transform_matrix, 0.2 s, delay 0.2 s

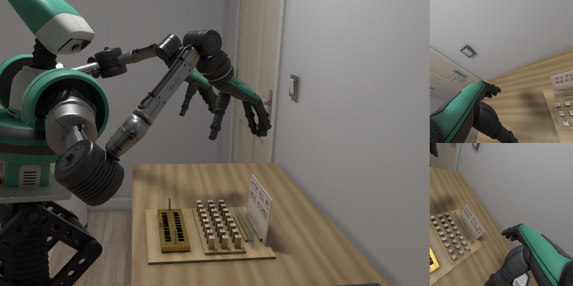R 338 -480 339, 0 0 -100, 100 0 0, 96, tips 15 -12 123, 21 106 124, 4 106 125, -13 107 122, -28 104 102. L 491 -77 301, 0 0 -100, -100 0 0, 96, tips 15 12 123, 21 -106 124, 4 -106 125, -13 -107 122, -28 -104 102. Base. Camera -255 -1283 579, 54 80 -26, 84 -55 4
right matrix: 0.000 1.000 0.000 0.338 1.000 0.000 0.000 -0.480 0.000 0.000 -1.000 0.339; gripper: 0.096; thumb: 0.015 -0.012 0.123; index: 0.021 0.106 0.124; middle: 0.004 0.106 0.125; ring: -0.013 0.107 0.122; little: -0.028 0.104 0.102
left matrix: 0.001 -1.000 0.000 0.491 -1.000 -0.001 0.000 -0.077 0.000 0.000 -1.000 0.301; gripper: 0.096; thumb: 0.015 0.012 0.123; index: 0.021 -0.106 0.124; middle: 0.004 -0.106 0.125; ring: -0.013 -0.107 0.122; little: -0.028 -0.104 0.102
base: 0.000 0.000 0.000

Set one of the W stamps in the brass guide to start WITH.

right matrix: 0.000 1.000 0.000 0.339 1.000 0.000 0.000 -0.480 0.000 0.000 -1.000 0.339
left matrix: 0.001 -1.000 0.000 0.491 -1.000 -0.001 0.000 -0.077 0.000 0.000 -1.000 0.300
base: -0.005 -0.002 -0.021
